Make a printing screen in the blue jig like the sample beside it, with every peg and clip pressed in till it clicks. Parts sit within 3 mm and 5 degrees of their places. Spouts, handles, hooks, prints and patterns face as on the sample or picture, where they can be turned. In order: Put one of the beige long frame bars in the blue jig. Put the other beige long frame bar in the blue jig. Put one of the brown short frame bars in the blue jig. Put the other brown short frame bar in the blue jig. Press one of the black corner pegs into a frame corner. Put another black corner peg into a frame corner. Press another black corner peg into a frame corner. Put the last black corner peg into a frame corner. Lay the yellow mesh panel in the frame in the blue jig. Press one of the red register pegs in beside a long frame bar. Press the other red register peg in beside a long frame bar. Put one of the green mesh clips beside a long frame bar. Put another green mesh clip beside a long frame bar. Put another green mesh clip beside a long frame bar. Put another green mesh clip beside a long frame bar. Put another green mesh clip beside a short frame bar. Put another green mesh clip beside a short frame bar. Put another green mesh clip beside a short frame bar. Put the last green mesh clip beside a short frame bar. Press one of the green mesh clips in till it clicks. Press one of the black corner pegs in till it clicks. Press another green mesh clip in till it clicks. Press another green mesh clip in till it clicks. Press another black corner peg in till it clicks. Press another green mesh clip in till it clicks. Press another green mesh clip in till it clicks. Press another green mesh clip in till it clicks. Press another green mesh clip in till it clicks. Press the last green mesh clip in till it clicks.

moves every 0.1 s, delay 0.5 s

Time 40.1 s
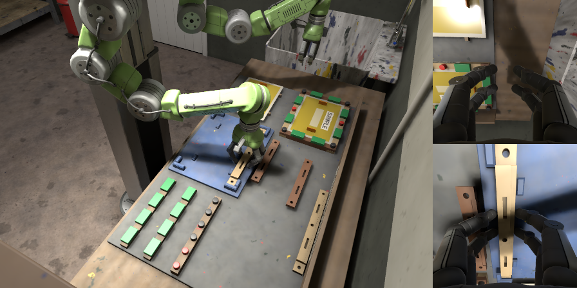C546 R525690419499600501410499544031t518478646i518525647m482524647r482478646e450640432 L592663528500600500545500589024t518520646i518480647m482480647r482520647e520628525

R536494482500461499500
R542498480500456499500
R543499479500453499500
R543499479500452499500
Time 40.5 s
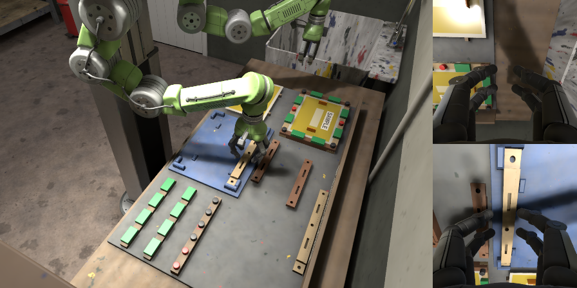C546 R526682418500600501408499539037t518474646i518527647m482527646r482475646e453636432 L592662529500600500545500589024t518520646i518480647m482480647r482520647e520628525

R542499479499453498500
R540501480499456498500
R535504483500461498500
R525510488500472498500
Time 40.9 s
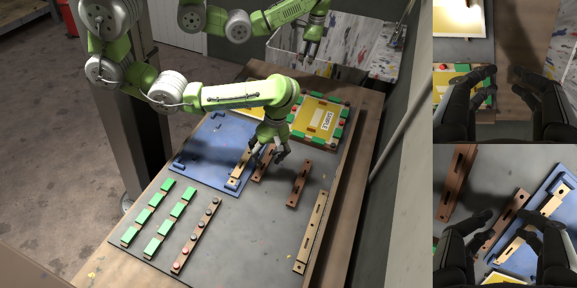C546 R543679410499600501402499479037t518474646i518526646m482527646r482474646e467630428 L592663528500600500545500589024t518520646i518480647m482480647r482520647e520628525

R514515492500484498500
R505515496500493499500
R500510499
R499505500
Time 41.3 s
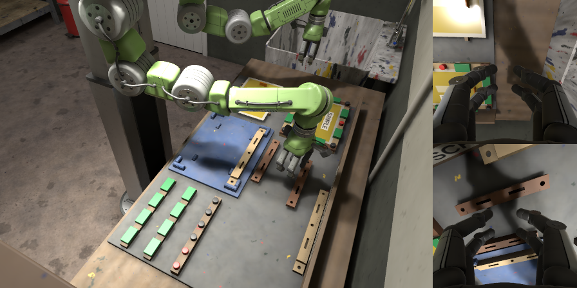C546 R561680402498600500436499423037t518474646i518526646m482527646r482474646e485622422 L592663529500600500545500589024t518520646i518480647m482480647r482520647e520628525

hold
hold
hold
R498503500
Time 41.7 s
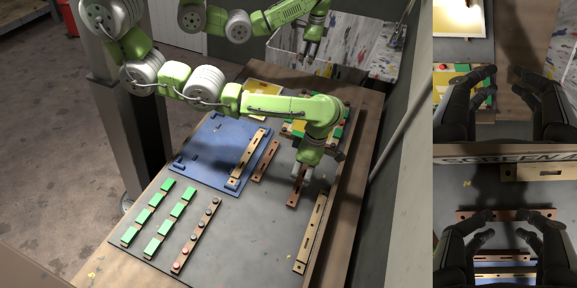C546 R567685399499600501454500411037t518474646i518526646m482527646r482474646e492620419 L592663528500600500545500589024t518520646i518480647m482480647r482520647e520628525

R497506499500500499500
R497508499
R498509499
R497506500
R495504502
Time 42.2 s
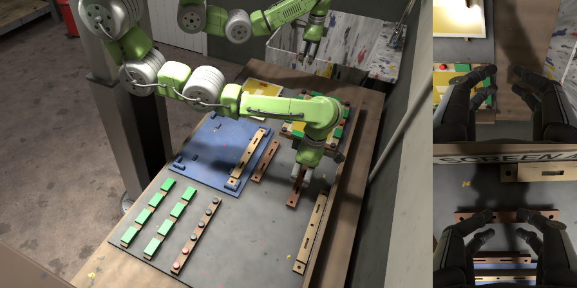C546 R567686399500600500454500411037t518474646i518526646m482527646r482474646e492621419 L592663529500600500545500589024t518520646i518480647m482480647r482520647e520628525

R491504504
R486504506i500501501
R484504508
R483504508t500499501r500499501
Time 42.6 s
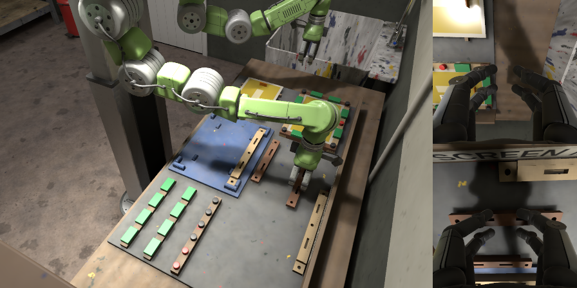C546 R566689399500600500454500411036t518474646i518526646m482527646r482474646e492622419 L592663529500600500545500589024t518520646i518480647m482480647r482520647e520628525

R484504507i500502502
R485503507i500503502
R488500505
R492496503
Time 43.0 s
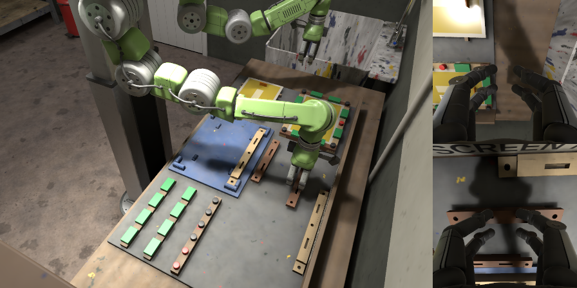C546 R564689400501600500454500411035t519474646i518525646m482527646r482474646e489624421 L592663529500600500545500589024t518520646i518480647m482480647r482520647e520628525

R496493501i500504501
R498491500i500501500
R499494500500500500500i500499499
hold
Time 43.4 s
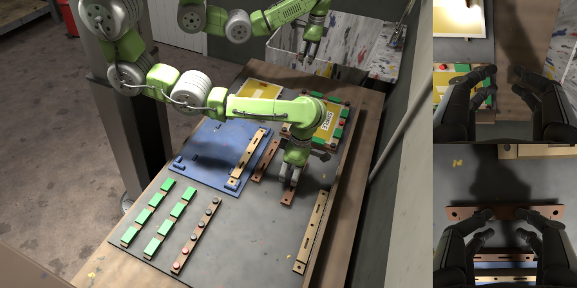C546 R559689403502600500455500411035t519474647i518525646m482527646r482473647e483626423 L592663529500600500545500589024t518520646i518480647m482480647r482520647e520628525

R499499500
hold
Rt500498500i500502500m500502500r500498500
R499496500t500492500i500508500m500508500r500493500
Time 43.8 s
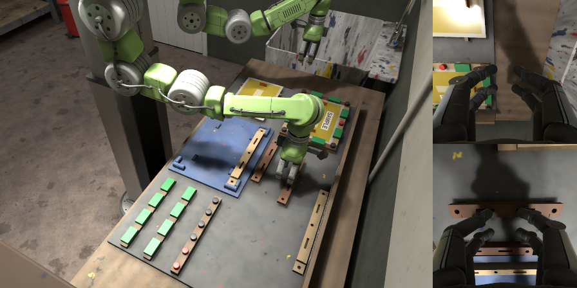C546 R557687403501600500454500411039t519473647i518528648m482527646r482473647e482626423 L592663528500600500545500589024t518520646i518480647m482480647r482520647e520628525

R499491499t500487500i500513500m500513500r500487500
R499486496t500484500i500517500m500517500r500483500
R500483490t500485500i500516500m500516500r500484500
R503485478
R505490467
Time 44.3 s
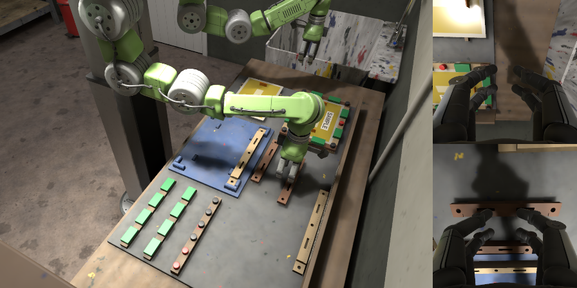C546 R557686403501600500454500411038t519473647i518527647m482527646r482473647e482626423 L592663529500600500545500589024t518520646i518480647m482480647r482520647e520628525

R507495457
R508499452
R508499450
R507499452
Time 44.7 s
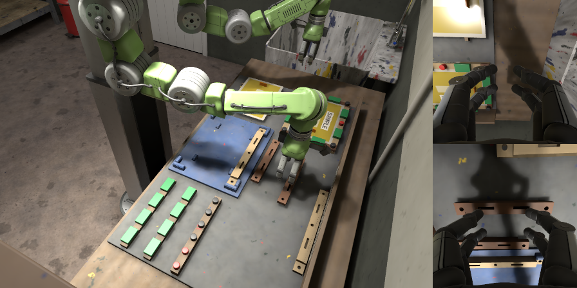C546 R558681402501600500454500411071t519456647i518543647m482543647r482457647e483623422 L592663529500600500545500589024t518520646i518480647m482480647r482520647e520628525

R506502457499500500500
R505506465
R503511477
R501514488
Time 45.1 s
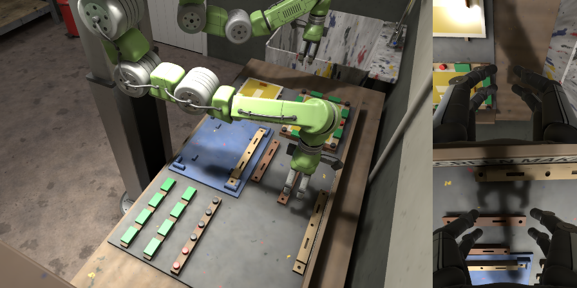C546 R560679387500600501454501411081t519451647i518548647m482548647r482452647e489618414 L592663529500600500545500589024t518520646i518480647m482480647r482520647e520628525

R500513496
R499508500
R499504501
hold
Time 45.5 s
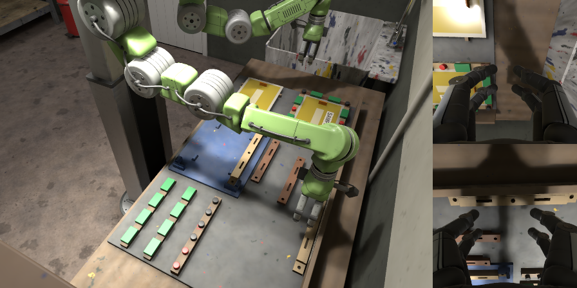C546 R564680366499600501454500411081t519451647i518548647m482549646r482452647e497612403 L592663528500600500545500589024t518520646i518480647m482480647r482520647e520628525

R499499500
hold
hold
R498502500
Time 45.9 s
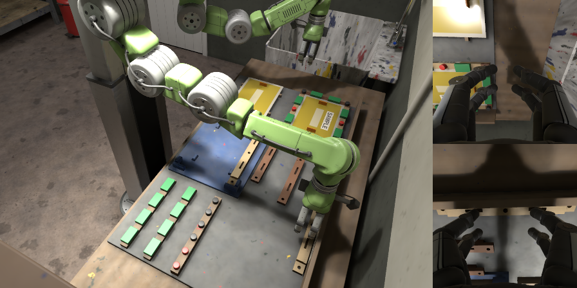C546 R565686363500600500454500411081t519451647i518548647m482549646r482452647e498613401 L592663528500600500545500589024t518520646i518480647m482480647r482520647e520628525

R498506499
R498509499
R498508499
R498505500
R498504501
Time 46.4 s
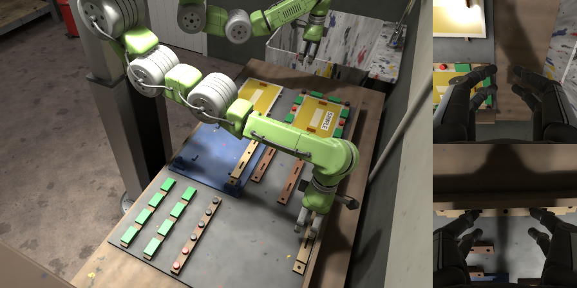C546 R565686363500600500454500411081t519451647i518548647m482549646r482452647e498613401 L592663528500600500545500589024t518520646i518480647m482480647r482520647e520628525

R496503502501499500500i500501500
R494503503
R491503504t500500499
R488503505t500500499
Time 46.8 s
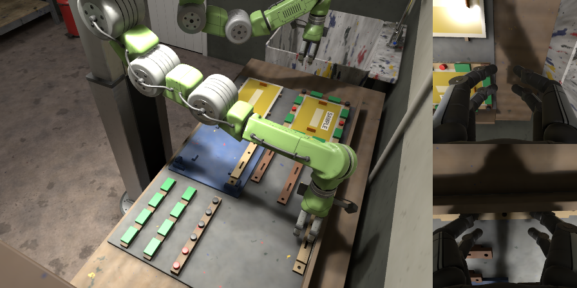C546 R565689362500600500455500411081t519451647i518548647m482549646r482452647e498614400 L592663528500600500545500589024t518520646i518480647m482480647r482520647e520628525

R486503506
R486503507 L498499500
R486503507i500500501
R486503507e492503504
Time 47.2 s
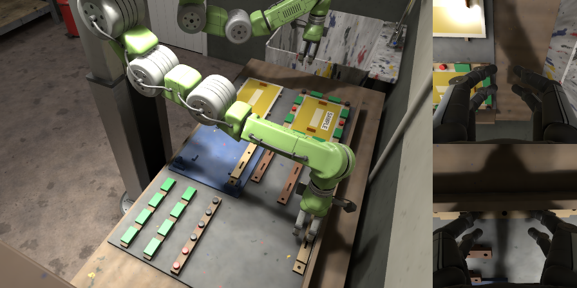C546 R564689363501600499455500411082t519451647i518549646m482549646r482452647e497615401 L592663528500600500545500589024t518520646i518480647m482480647r482520647e520628525

R487503507
R487503507
R487503507
R487502506
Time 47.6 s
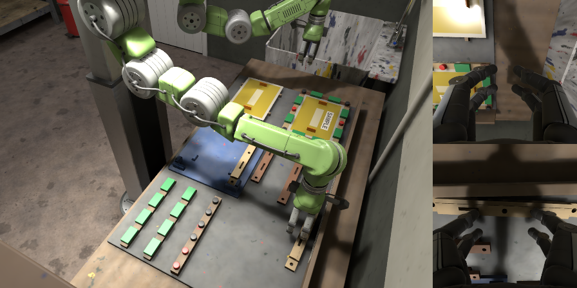C546 R560689364501600499456499410082t519451646i518549646m482549646r482452647e493618403 L592663529500600500545500589024t518520646i518480647m482480647r482520647e520628525

R490499504i500498500
R493496503
R497492502
R499491501
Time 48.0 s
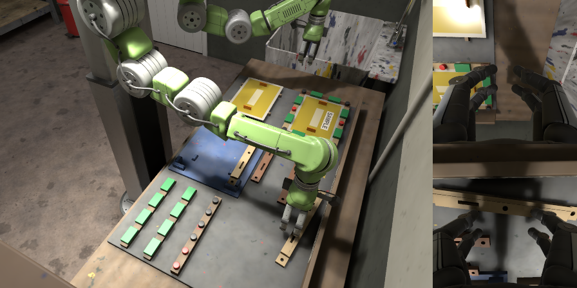C546 R556689367501600499456499410083t519451646i518550647m482549646r482452647e489620406 L592663528500600500545500589024t518520646i518480647m482480647r482520647e520628525

R499494500
R499497500
hold
hold
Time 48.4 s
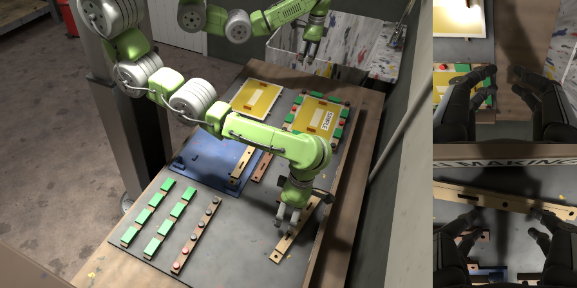C546 R553688368500600500455500411082t519451646i518549647m482549646r482452647e486621407 L592663528500600500545500589024t518520646i518480647m482480647r482520647e520628525

R499498499500505500500t500503500i500497500m500497500r500502499
R499497498500512500500t500508500i500492500m500491500r500507499
R499497496500524500500t500511501i500488500m500488500r500511500
R500498494500535500500t500510500i500488500m500488500r500512500
R501499493500542500500t500511500i500488500m500488500r500512500
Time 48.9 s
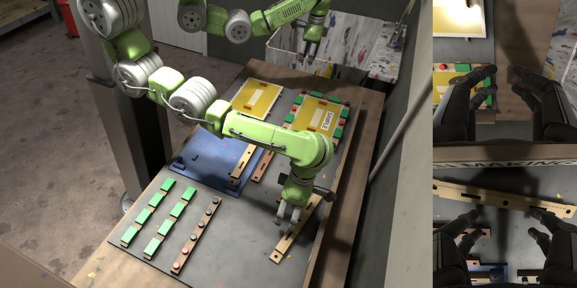C546 R553686368500600500455500411081t519451646i518549647m482549646r482452647e486620407 L592663528500600500545500589024t518520646i518480647m482480647r482520647e520628525

R501499492500545500500t500511500i500488500m500489500r500512500
R500499492500546500500t500503499i500495499m500495499r500505499
R500499491500547499500t500510498i500485497m500485497r500515497
R501499491500547499500t500503500i500497500m500497500r500503500
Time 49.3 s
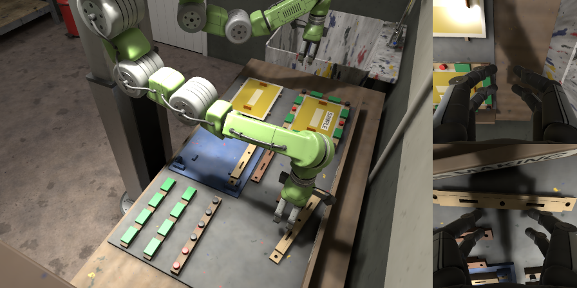C546 R553686367500600500439500421068t519458646i518542647m482542647r482457646e486621406 L592663528500600500545500589024t518520646i518480647m482480647r482520647e520628525

R501499492500546500500t500506500i500492499m500492499r500508499
R501500493500543500500t500499501i500504501m500504501r500497501
R500502494500537500500m500503501r500497501
R499503496499526500500i500504501
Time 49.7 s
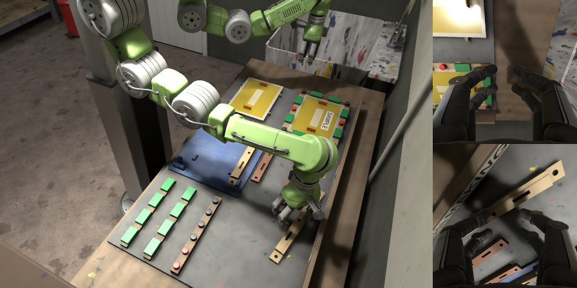C546 R554686364500600500406500465044t519470647i518530647m482530647r482470647e488622404 L592663528500600500545500589024t518520646i518480647m482480647r482520647e520628525

R499502497499514500500
R499501499500506500500
Rm500501500
hold
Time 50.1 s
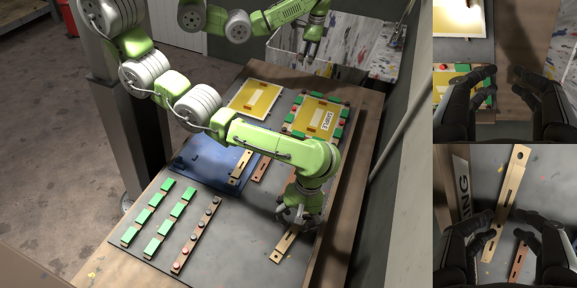C546 R555685361500600500406500533031t519475646i518522645m482522645r482477645e489623402 L592663528500600500545500589024t518520646i518480647m482480647r482520647e520628525

hold
R499503501
R498506501
R498509500
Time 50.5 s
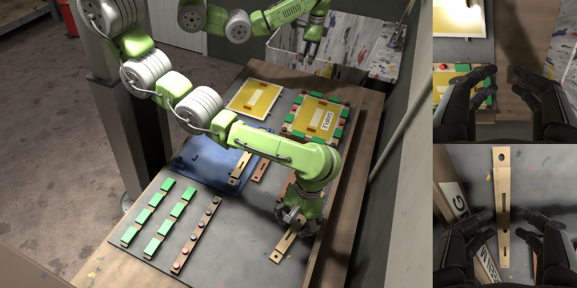C546 R555687359500600500422500562036t519474646i518526646m482526646r482474646e490623401 L592663528500600500545500589024t518520646i518480647m482480647r482520647e520628525

R499510499
R498508501
R496504502
R495502503
R495502503
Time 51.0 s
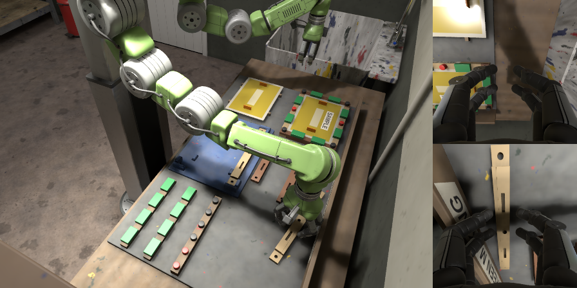C546 R555688359500600500422500562036t519474646i518526646m482527646r482474646e490624401 L592663528500600500545500589024t518520646i518480647m482480647r482520647e520628525

R497503502
R498503501
R499501500
hold
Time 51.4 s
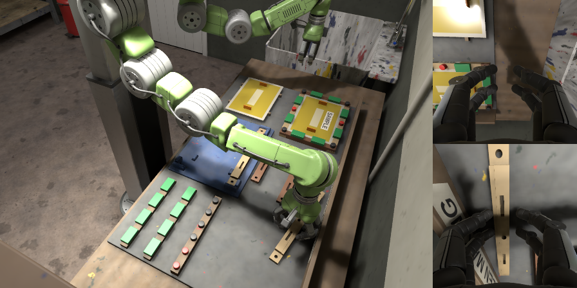C546 R554692359500600500422500562036t519474646i518526646m482527646r482474646e489625402 L592663528500600500545500589024t518520646i518480647m482480647r482520647e520628525

hold
hold
Rt500504500i500496500m500495500r500505500
hold
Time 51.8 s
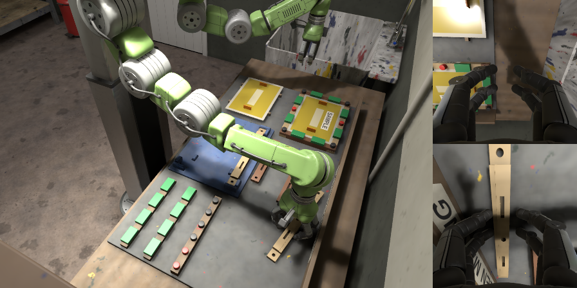C546 R553693360500600500422500562036t519474646i518526646m482527646r482473647e488626402 L592663528500600500545500589024t518520646i518480647m482480647r482520647e520628525

Rt500504500i500495500m500495500r500505500
Rt500504500i500496500m500495500r500505500
Rt500504500i500496500m500495500r500505500
Rt500504500i500496500m500495500r500505500
Rt500502500i500501500m500495500r500500499
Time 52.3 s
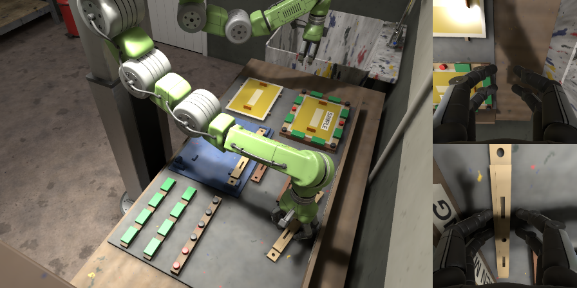C546 R553693360500600500422500562033t519476646i518525646m482525646r482475647e488626402 L592663528500600500545500589024t518520646i518480647m482480647r482520647e520628525

Rt500506498i500490497m500490497r500511496
Rt500514494i500479491m500479491r500522491
R499497500t500520491i500471486m500471485r500531486
R499489500i500472487
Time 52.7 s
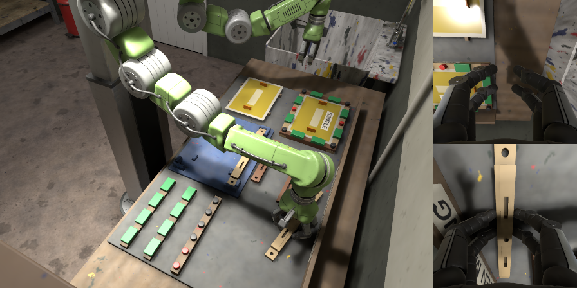C546 R553693360500600500422500562024t519480647i518520647m482519647r482479647e488626402 L592663528500600500545500589024t518520646i518480647m482480647r482520647e520628525

R498482501r500529487
R496477504
R492475509500499500500
R484480518500498500500
R474489528
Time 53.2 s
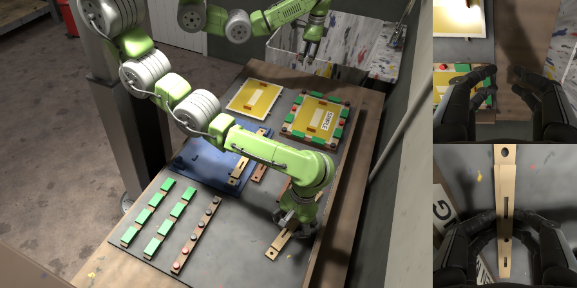C546 R553693360500600500422500562020t519482646i518518646m482517646r482481646e488626402 L592663528500600500545500589024t518520646i518480647m482480647r482520647e520628525

R467496537501497501500
R464498542501497501500
R464500542501497501500
R463501543501497501500
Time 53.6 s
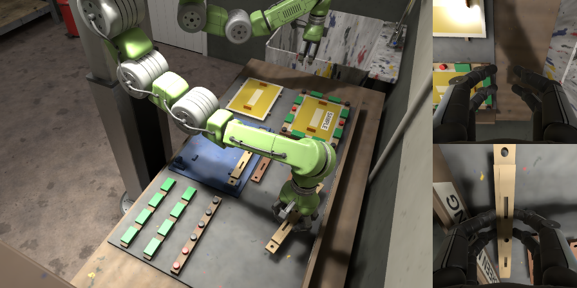C546 R552684362501600500421501562020t519482646i518518646m482517646r482481646e486625404 L592663528500600500545500589024t518520646i518480647m482480647r482520647e520628525

R463501542500497501500
R463501542500496501500
R463501543501496501500
R463501543501497501500
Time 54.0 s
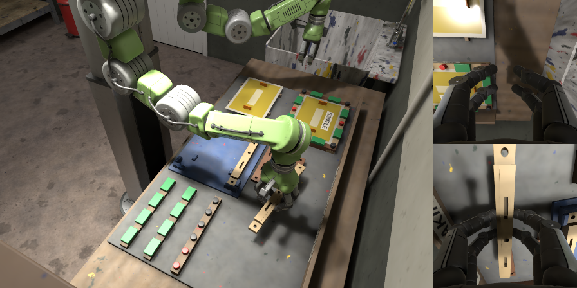C546 R540681376501600500419501559020t519482646i518518646m482517646r482481646e473632414 L592663528500600500545500589024t518520646i518480647m482480647r482520647e520628525

R463500543501497501500
R463501542501497501500
R462501542501497500500
R462501542501497500500
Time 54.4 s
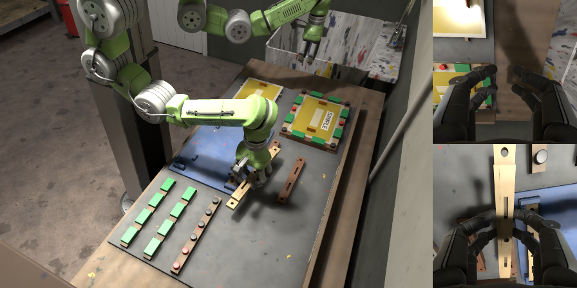C546 R526681391501600499417501556020t519482646i518518646m482517646r482481646e456636426 L592663528500600500545500589024t518520646i518480647m482480647r482520647e520628525

R462501542501496501500
R463501542501496501500
R467503538e466502490
R472504531501498501500e475505486
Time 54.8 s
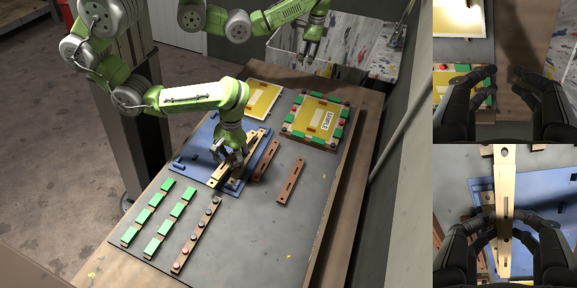C546 R509681412501600499414501551020t519482646i518518646m482517646r482481646e437637435 L592663528500600500545500589024t518520646i518480647m482480647r482520647e520628525

R481505520
R490505510
R496503504
R498501502
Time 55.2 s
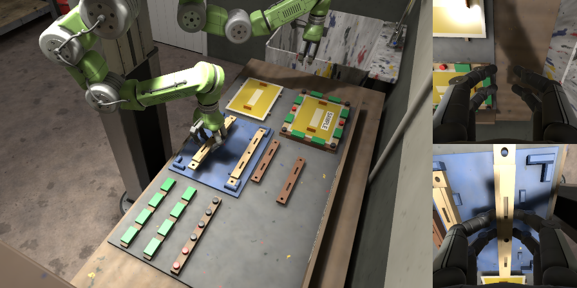C546 R493681430501600499412501547020t519482646i518518646m482517646r482481646e418637436 L592663528500600500545500589024t518520646i518480647m482480647r482520647e520628524

hold
hold
R499504499501498499500
R499509499501497498500
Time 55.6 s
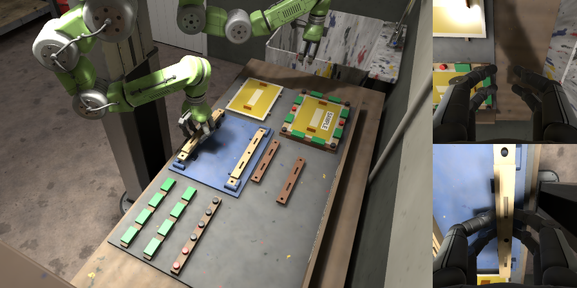C546 R485683439500600500411500545020t519482646i518518646m482517646r482481646e411638431 L592662528500600500545500589024t518520646i518480647m482480647r482520647e520628524

R499509499
R499507500500499500500
R499506500
R499506500
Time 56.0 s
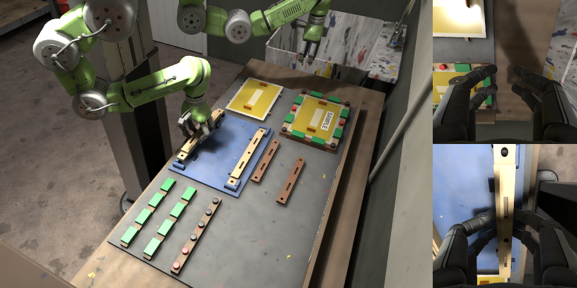C546 R485683439500600500411500545020t519482646i518518646m482517646r482481646e411638431 L592663528500600500545500589024t518520646i518480647m482480647r482520647e520628524

R498506500
R498506501
R498505501
R498504500
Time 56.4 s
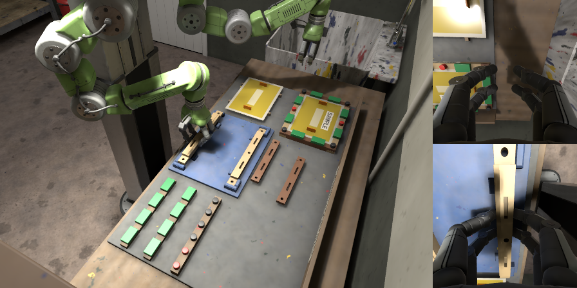C546 R485687439501600501410501543020t519482646i518518646m482517646r482481646e409640432 L592663528500600500545500589024t518520646i518480647m482480647r482520647e520628524

R498503500
hold
hold
R498501500t500510496i500486495m500485494r500515494
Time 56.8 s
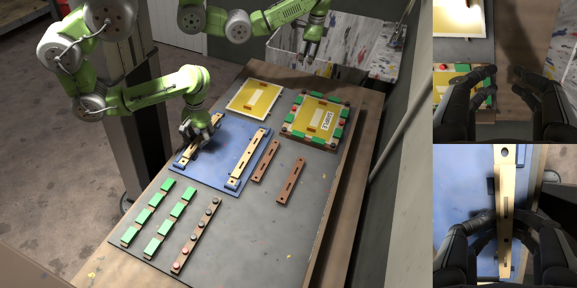C546 R485689439501600501409501543020t519482646i518518646m482517646r482481646e409641431 L592663528500600500545500589024t518520646i518480647m482480647r482520647e520628524

Rt500501500i500499500m500499500r500501500
Rt500499500i500501500m500501500r500499500
Rt500499500i500501500m500501500r500499500
Rt500498500i500502500m500502500r500499500
R499499500t500498500i500503500m500503500r500498500
R499497500t500495500i500506500m500507500r500495500
R499494500
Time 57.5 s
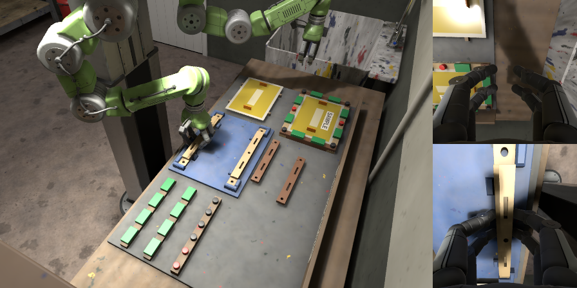C546 R485690439501600501410501543021t519481646i518518646m482517646r482480646e409641431 L592663528500600500545500589024t518520646i518480647m482480647r482520647e520628524

R501487500i500504501r500497500
R505482499
R515483495m500501500
R528487491
